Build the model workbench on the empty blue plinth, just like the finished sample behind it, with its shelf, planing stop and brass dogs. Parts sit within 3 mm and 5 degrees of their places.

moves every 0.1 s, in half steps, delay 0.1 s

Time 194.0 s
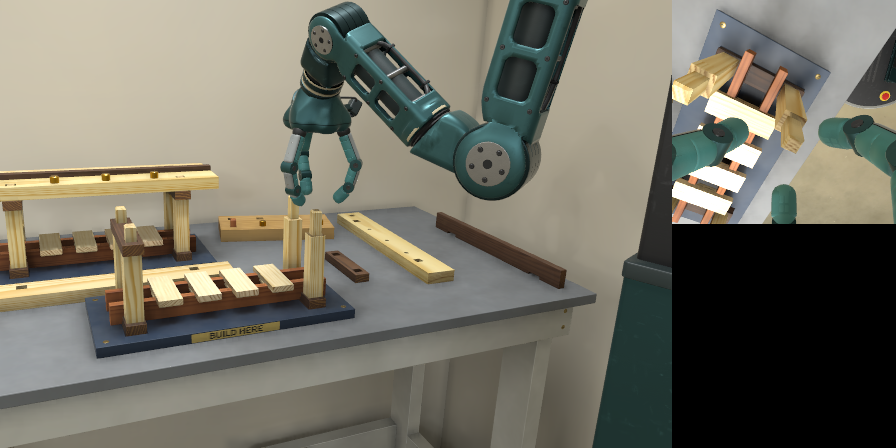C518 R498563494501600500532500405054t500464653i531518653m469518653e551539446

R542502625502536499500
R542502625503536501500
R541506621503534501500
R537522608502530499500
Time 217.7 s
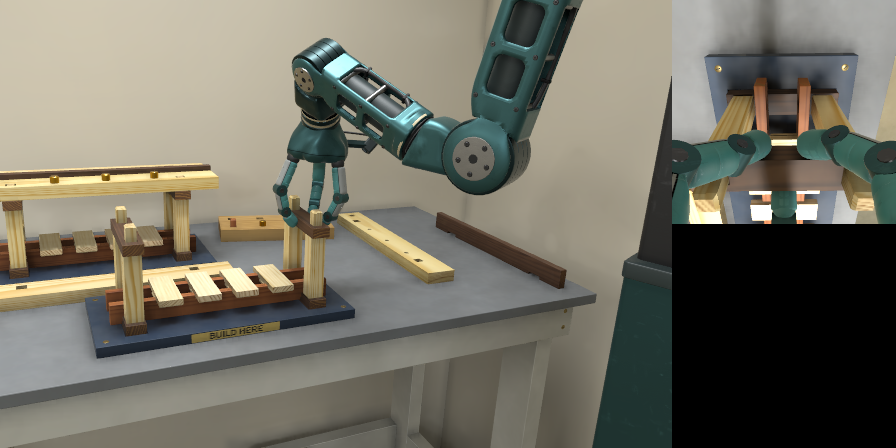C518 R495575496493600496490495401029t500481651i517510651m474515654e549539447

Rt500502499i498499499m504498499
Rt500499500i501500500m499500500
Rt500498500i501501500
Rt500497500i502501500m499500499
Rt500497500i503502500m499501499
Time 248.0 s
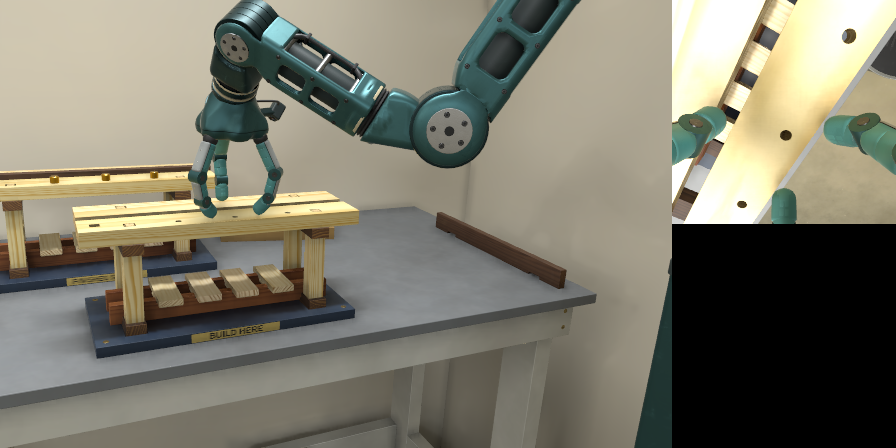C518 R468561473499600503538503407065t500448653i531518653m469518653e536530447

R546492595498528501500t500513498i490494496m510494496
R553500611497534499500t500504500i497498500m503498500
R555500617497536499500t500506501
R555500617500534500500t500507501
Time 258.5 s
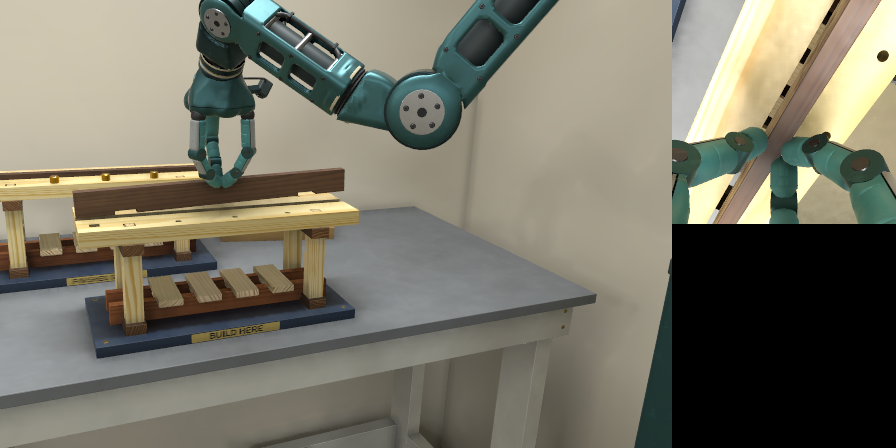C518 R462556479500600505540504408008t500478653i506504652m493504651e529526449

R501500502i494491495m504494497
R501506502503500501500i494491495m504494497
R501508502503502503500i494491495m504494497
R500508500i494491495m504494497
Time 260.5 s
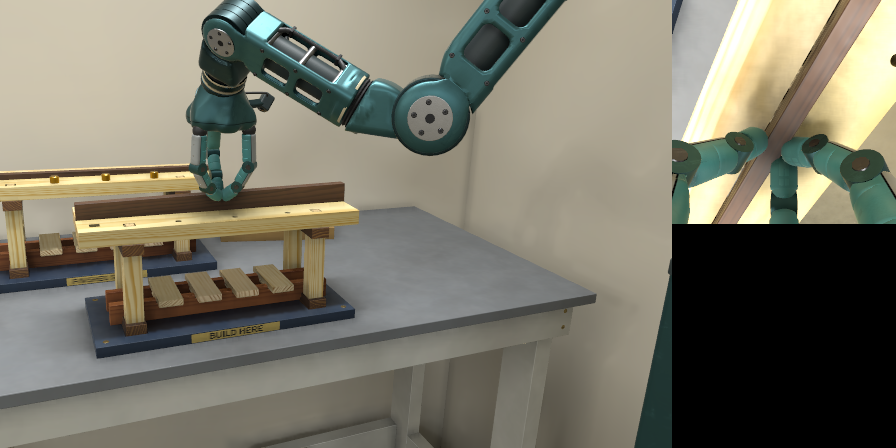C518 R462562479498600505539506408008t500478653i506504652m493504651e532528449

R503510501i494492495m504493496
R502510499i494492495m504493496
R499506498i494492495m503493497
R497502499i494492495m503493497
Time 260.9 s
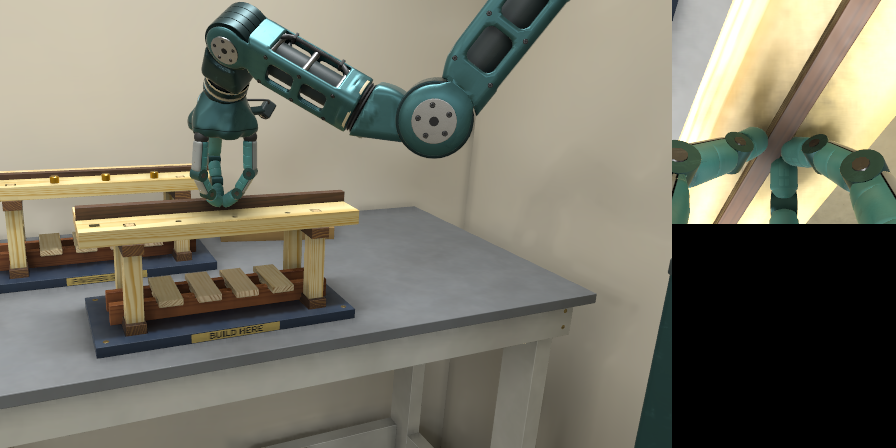C518 R462564479497600505539506408008t500478653i506504652m493504651e533528449

R500500500i494492495m503493497
R503500501i494492495m503493497
Ri494492495m503493497
R500500500i494492495m503493497
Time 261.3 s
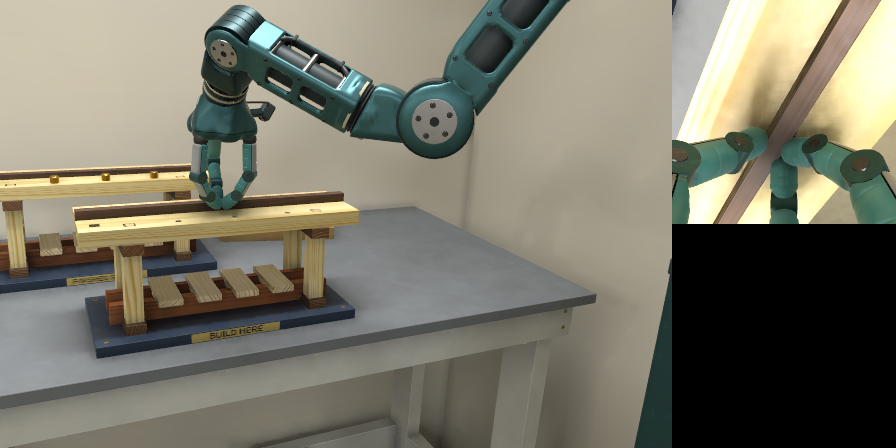C518 R462565479497600505539506408008t500478653i506504652m493504651e533528449

R499502498i494492495m503493497
R502502499i494492495m503493497
Ri494492495m503493497
R501500502i494492495m503493497
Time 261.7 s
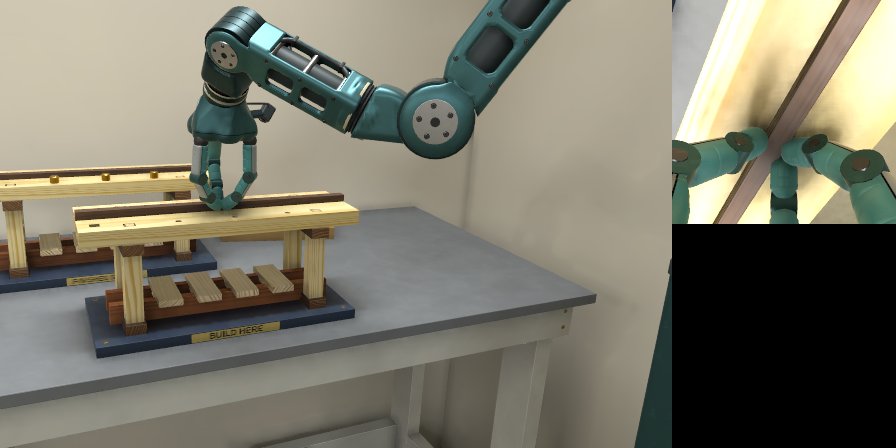C518 R462565479497600505539506408008t500478653i506504652m493504651e533528449

Ri494492495m503493497
Ri494492495m503492497
R499498498i494492495m503492497
Ri494492495m503492497
Ri494492496m503492497
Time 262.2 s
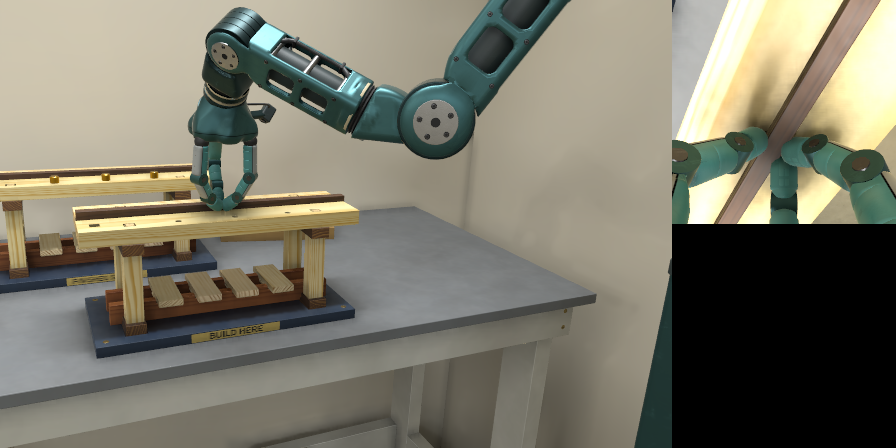C518 R462565479497600505539506408008t500478653i506504652m493504651e533528449

Rt500507497i497496498m501496499
Rt500499500i499500500m501500500
Ri501500500m499500500
Rt500499500i502501500m498501500
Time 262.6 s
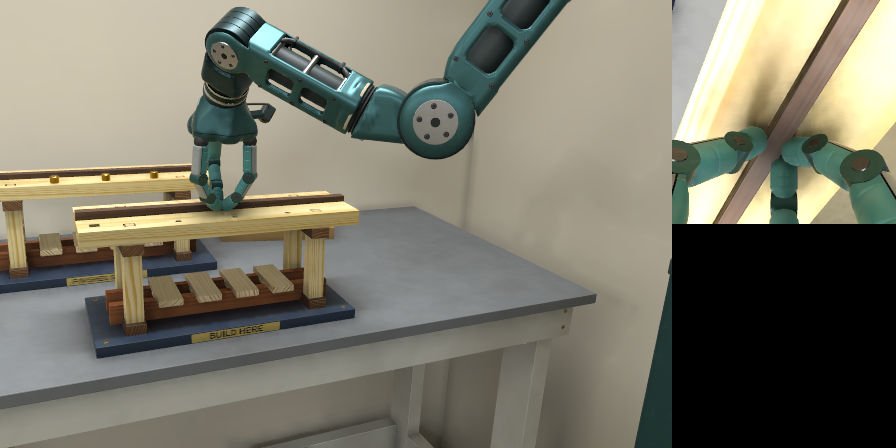C518 R462565479497600505539506408010t500476654i507504652m492504651e533528449

Rt500499499i502501499
Rt500498500i503502500m497502500
Rt500493499i512507500m489506501
Rt500493499i514508500m488507501
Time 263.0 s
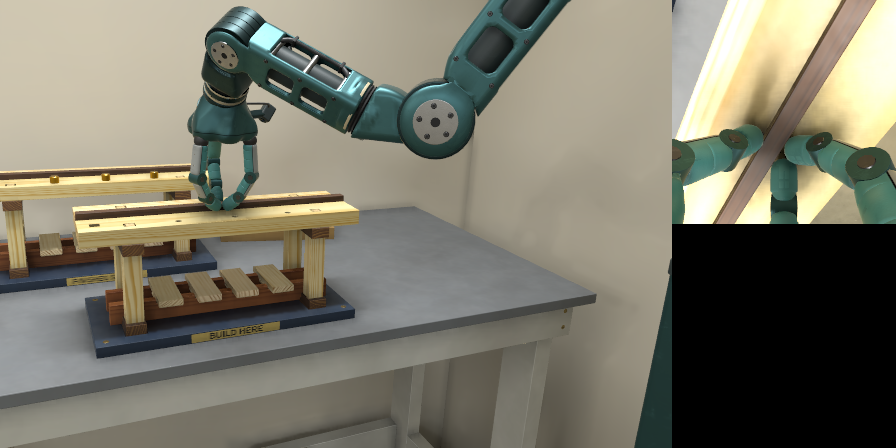C518 R462565479497600505539506408018t500473653i511506652m488507651e533528449

Rt500496499i512507500m489506501
Rt500501500
Rt500504500
R501498502t500504500
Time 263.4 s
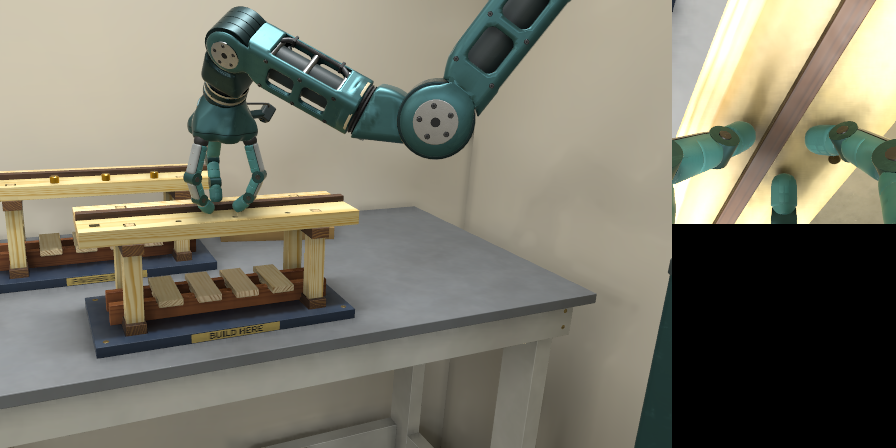C518 R462565479497600505539506408037t500471652i523513652m478513652e533528449

Rt500503500
R500496500
hold
hold
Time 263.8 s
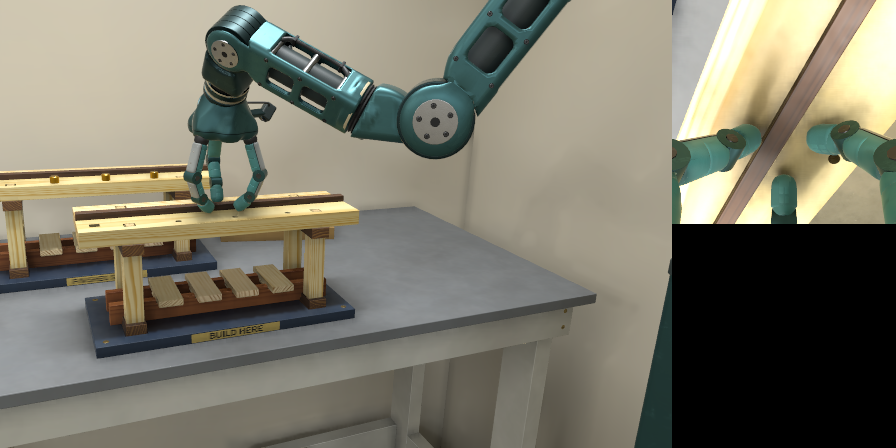C518 R462565479497600505539506408036t500474652i523513652m478513652e533528449

hold
hold
R500478500
R500458500
R500450500
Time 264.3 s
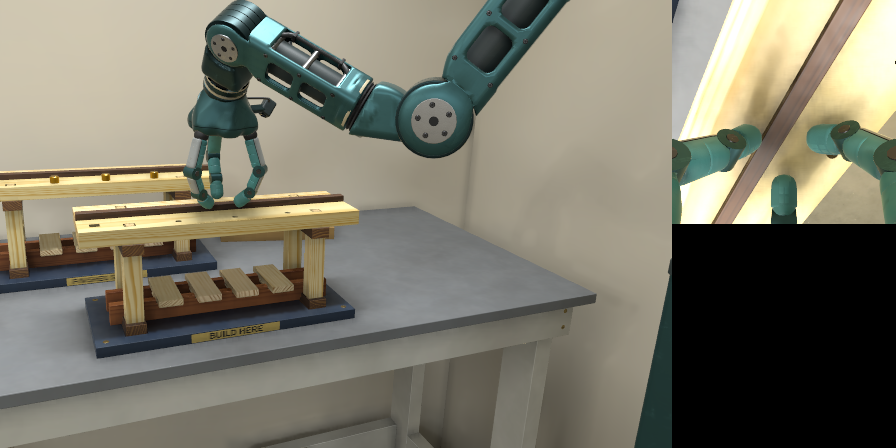C518 R462560479497600505539506408036t500474652i523513652m478513652e532527449

R500456500
R500472500
hold
hold
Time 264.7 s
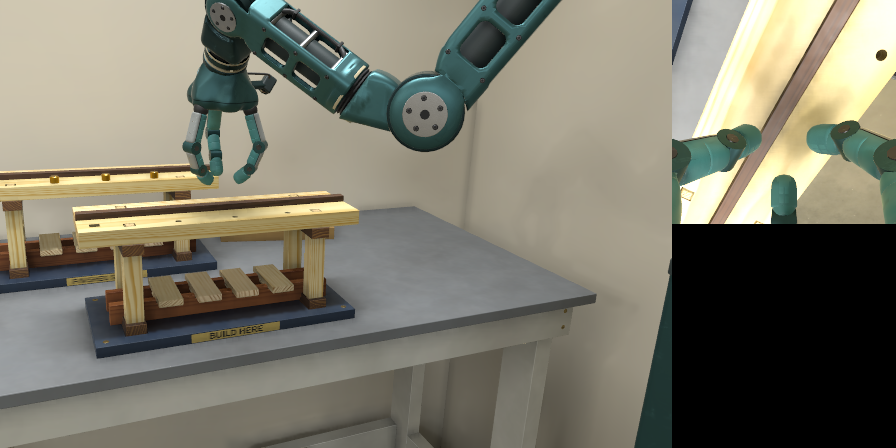C518 R462554479497600505539506408036t500474652i523513652m478513652e530526449

hold
B504500499
B514500495
R499500503 B528500489
B542499483
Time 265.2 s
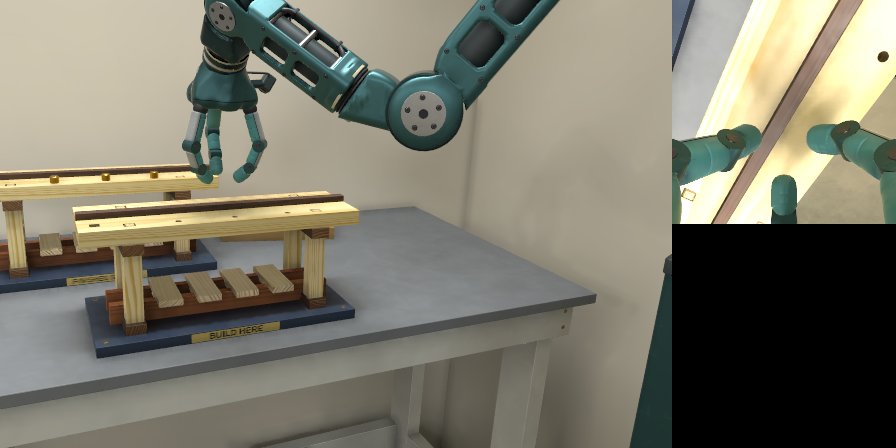C518 R461554482496600506538506408036t500474652i523513652m478513652e526526454

B553499479
B560499478
B562499477
B559499477
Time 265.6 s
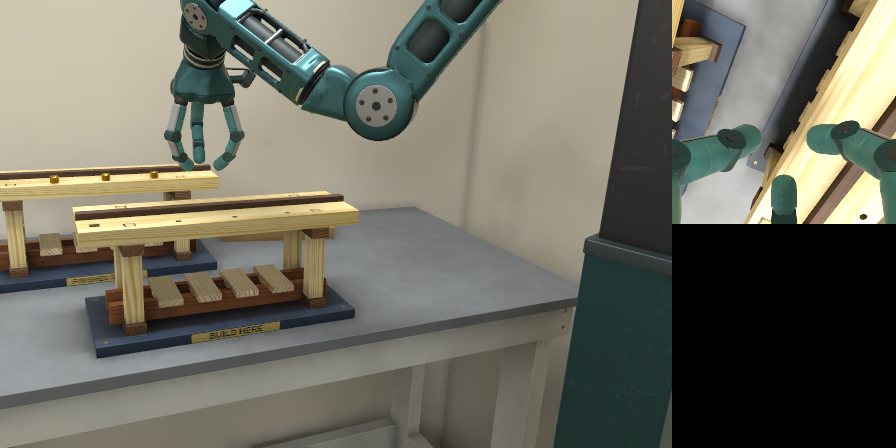C518 R447555506497600505533506406036t500474652i523513652m478513652e511526474

R504498498 B552499479
B542499484
B529499489
R504496494
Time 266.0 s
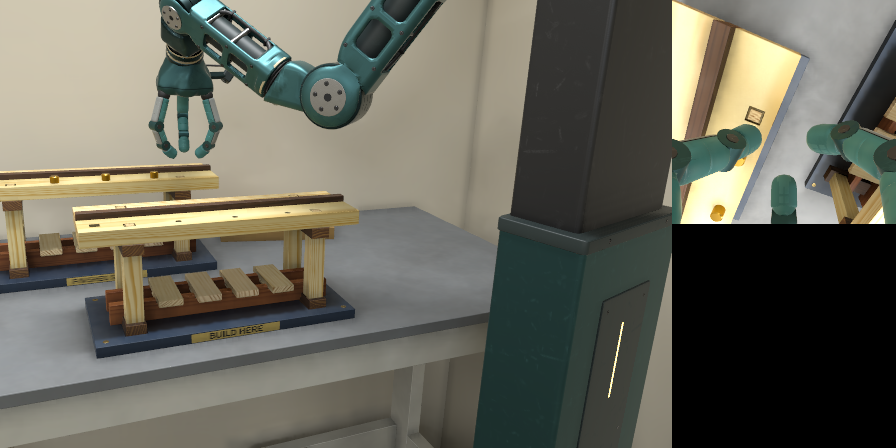C518 R438555529498600505527505404036t500474652i523513652m478513652e501526491

hold
hold
hold
hold
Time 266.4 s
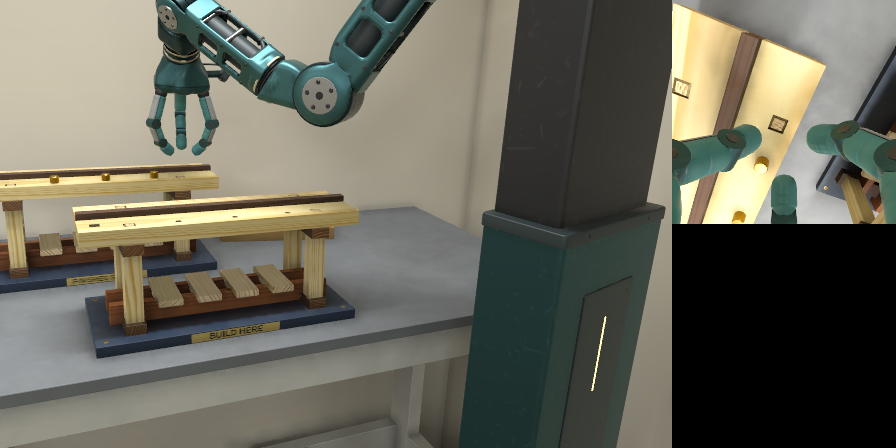C518 R437554529497600506527506404036t500474652i523513652m478513652e500526491

hold
hold
hold
hold
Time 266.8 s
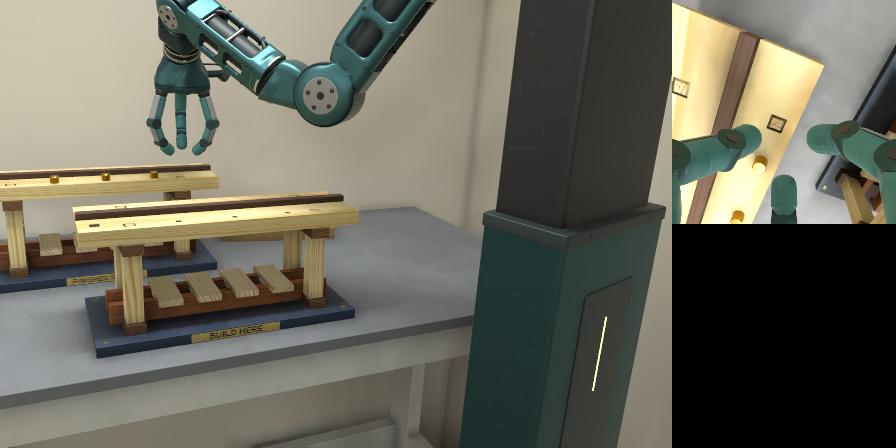C518 R437555530498600505527506404036t500474652i523513652m478513652e500526491

R510500515t500502500i499499500m501499500
R515504541498502501500t500505500i497498500m504498500
R523510576497504499500
R530512601496504497500t500501500i499499500m501500500
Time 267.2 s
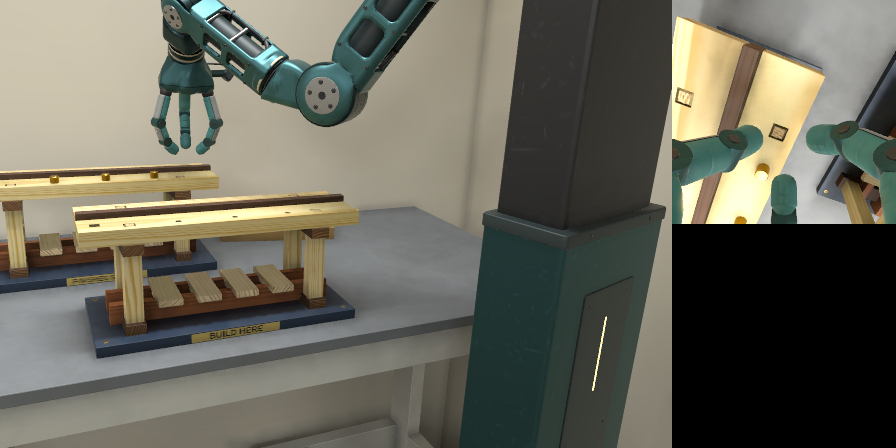C518 R439555535497600505526505404031t500477652i521512652m479512652e501526495

R538512617495504498500t500503499i496498499m504497499
R543512623496504500500t500501500i499499500m501500500
R542526617497504499500t500503499i497499499m503498499
R537546606497504499500t500499501i500500501m499501501
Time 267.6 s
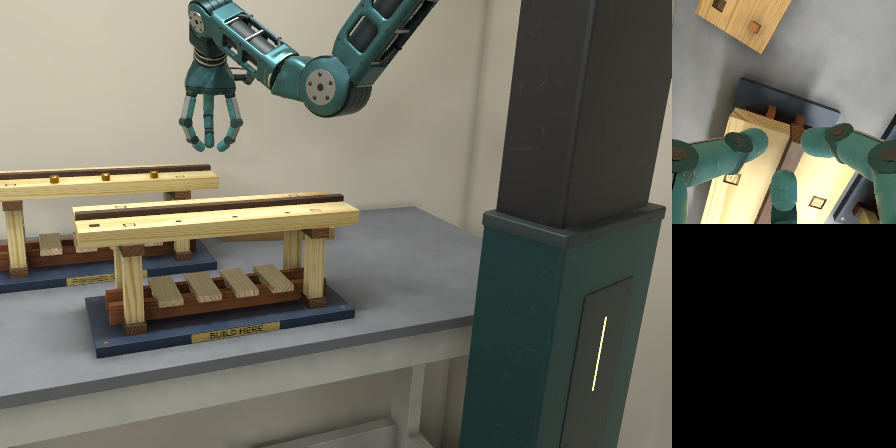C518 R447558559499600501524501403025t500479652i519511652m482510652e503523508

R527580580
R517608554500502500500
R509620524
R503608507
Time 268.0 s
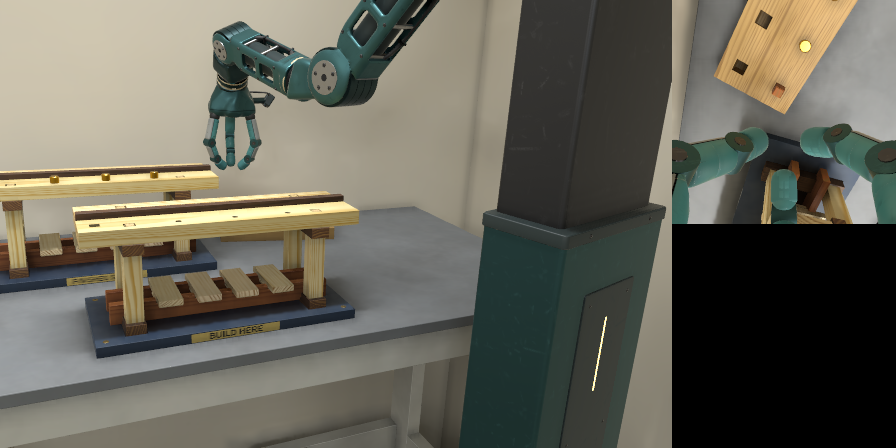C518 R453576574500600499522499402027t500478653i519511653m481511653e505521513

R499584498
R499554498
R497526499
R499510498
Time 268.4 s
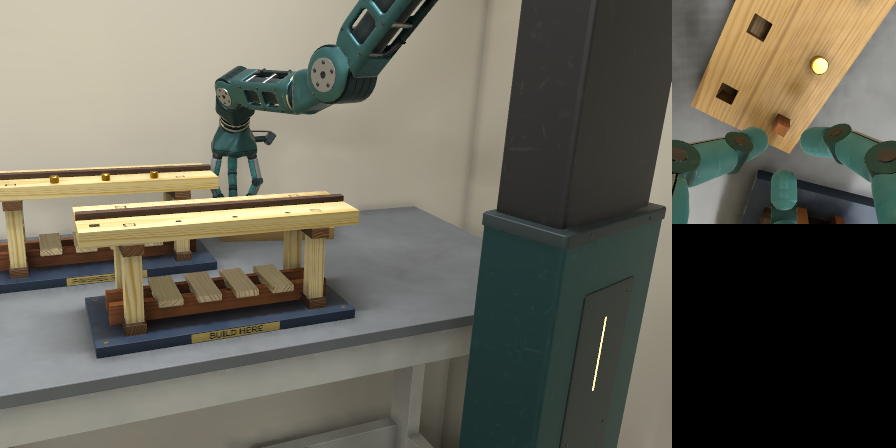C518 R453591575500600500522500402027t500478653i519511653m481511653e505520514

hold
hold
R498518501
R498536501500502500500
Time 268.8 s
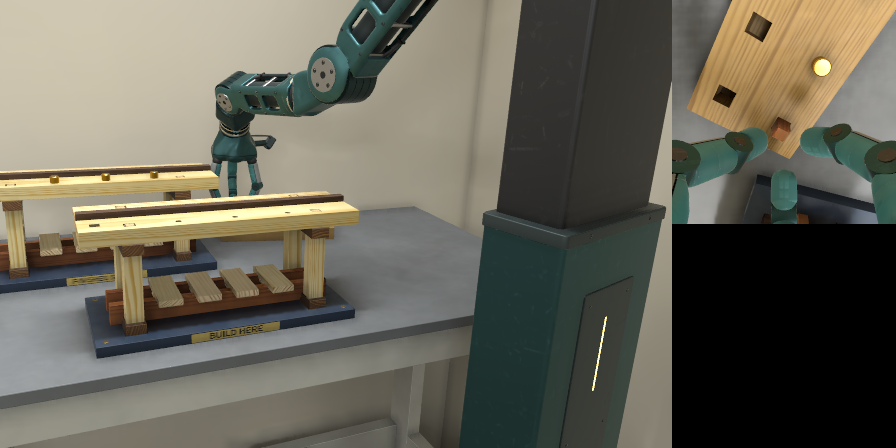C518 R453593575500600500522500402027t500478653i519511653m481511653e504520514

R498544501
R498538501t500504500i497498500m503498500
R498524501t500506500i495497500m505497500
Rt500506500
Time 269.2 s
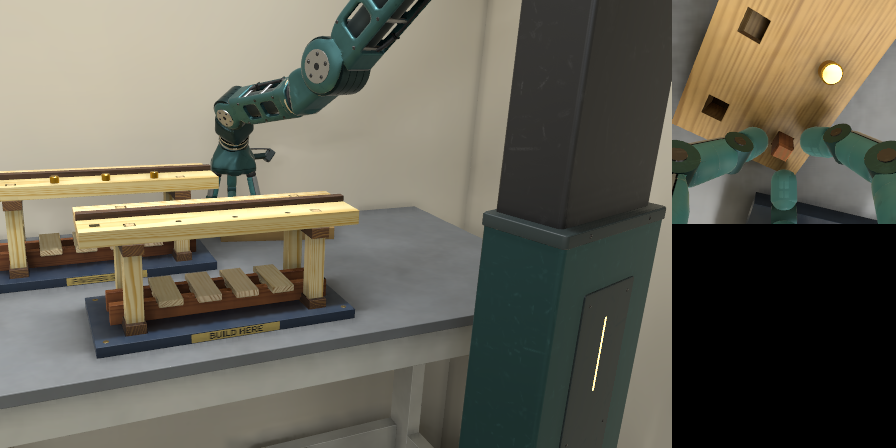C518 R452600575500600500521500402024t500480653i518510653m482510653e501516517

Rt500506500i495497500m505497500
Rt500506500i495497500m505497500
Rt500506500i495497500m505497500
Rt500503498i497498498m503498498
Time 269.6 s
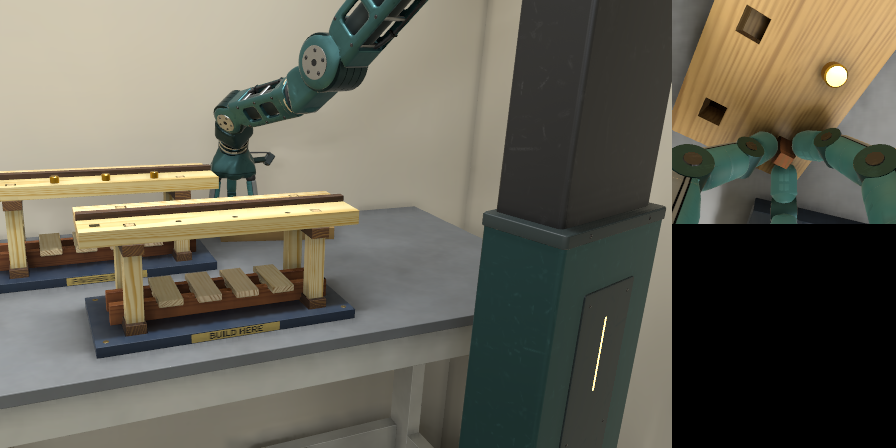C518 R452600575500600500521500402012t500487654i513507653m487507654e501516517

Rt500506496i493496495m508496495
Rt500509494i488493492m512493492
Rt500510495i487492492m513492492
hold
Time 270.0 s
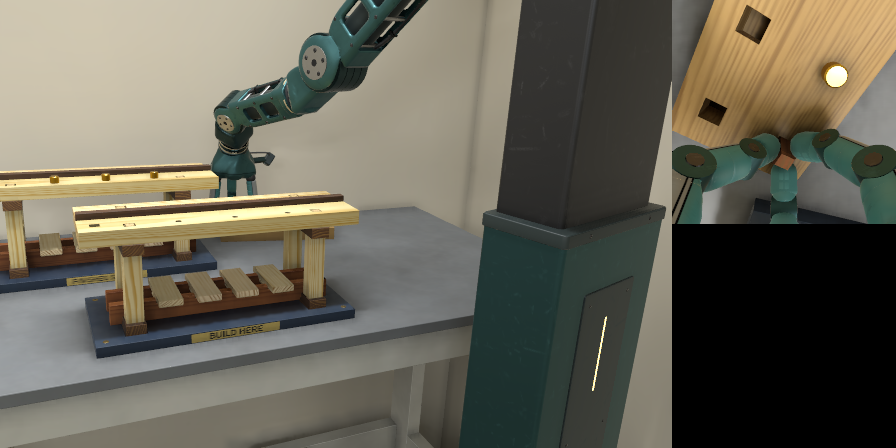C518 R452601575500600500521500402009t500488652i512507652m488507652e501516517

hold
R500480500
R500458500
R502428499
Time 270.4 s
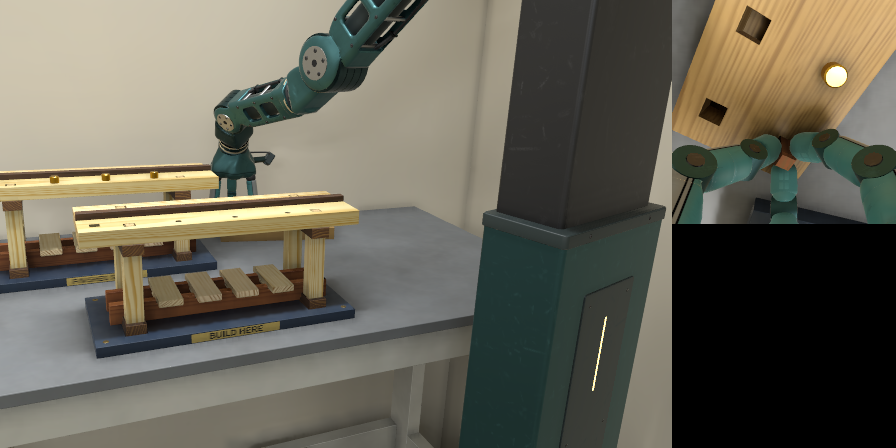C518 R452598575500600500521500402008t500490651i512507652m488507652e503519515

R502406499
R499384498
R495378494
R483382473499498498500
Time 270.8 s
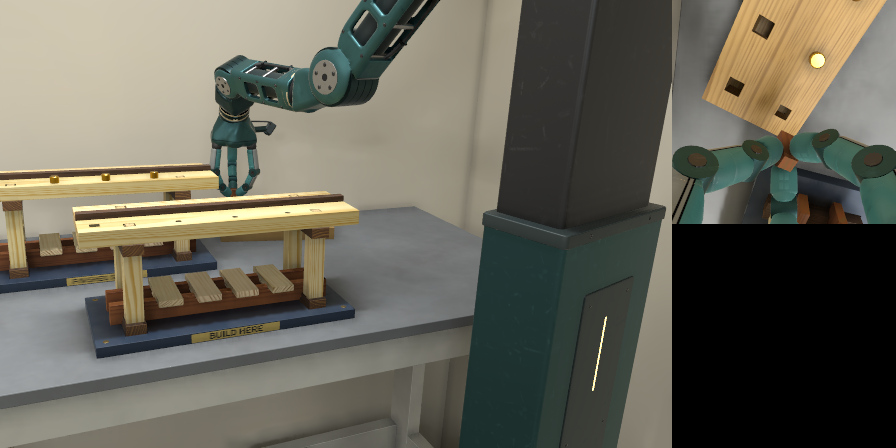C518 R452578574499600500521501402008t500490651i512507652m488507652e505522513

R469398448
R452424421499496498500t500506497i486493493m513494493
R440448402500496500500i486493493m514494493
R435470391500494500500i486493493m514494493
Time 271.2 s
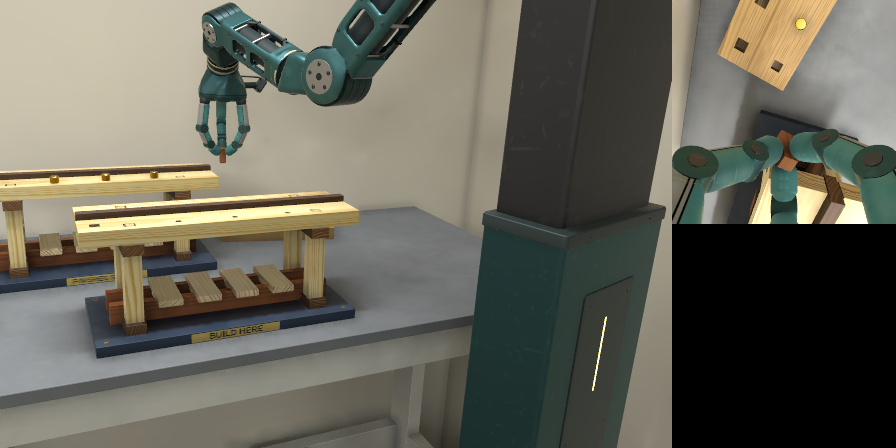C518 R445559562500600501523501403008t500490651i512507652m488507652e500521507

R434482389499494498500i486494492m514494492
R436490389497494499500i486494492m514494492
R442492386497496499500i486494492m514494492
R449494383499496498500i487494493m514495493
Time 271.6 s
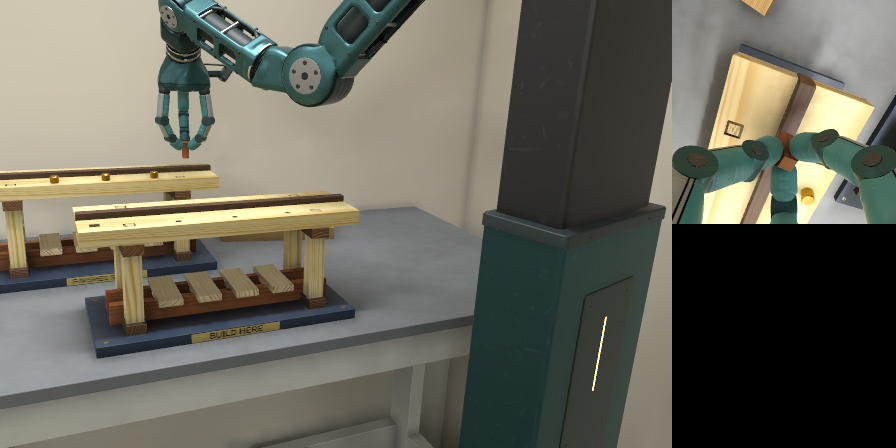C518 R432555539500600500527500404008t500490651i512507652m489507652e493520497

R455492377500494500500i487494493m514495493
R465494375498494501500i486494493m514495493
R473494373498494501500i486494493m514495493
R482496373500494500500i486495492m514495492
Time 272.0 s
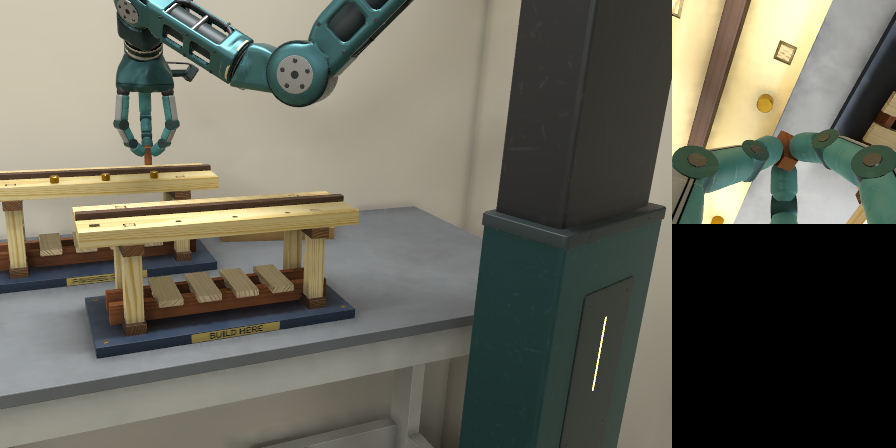C518 R423554513500600500530500405008t500490651i512507652m489507652e489519485

R490498372499494498500i486494492m514495492
R501500371497494499500i486494492m514495492
R505498371497494499500i486495493m514495493
R510500371i486495493m514495493
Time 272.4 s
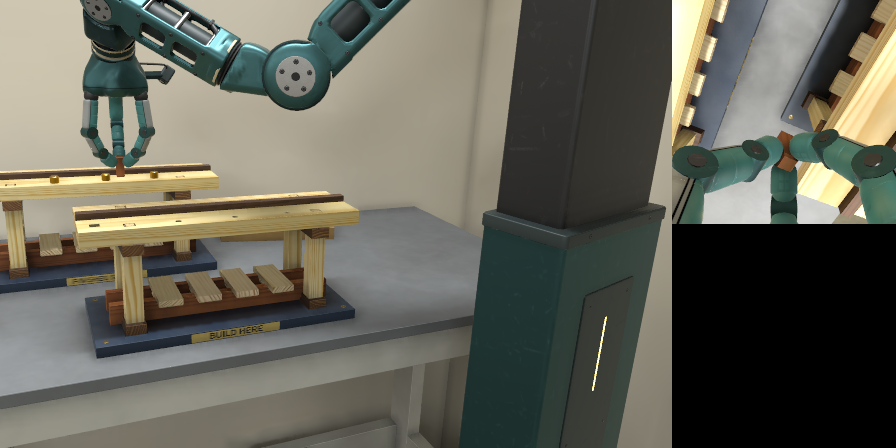C518 R421554487500600500534500406008t500490651i512507652m489507652e489519472

R511500373499496498500i486495493m514496493
R512500386499494498500i486495492m515495492
R510502404t500505497i486495492m515495492
R507514435i486495492m515495492
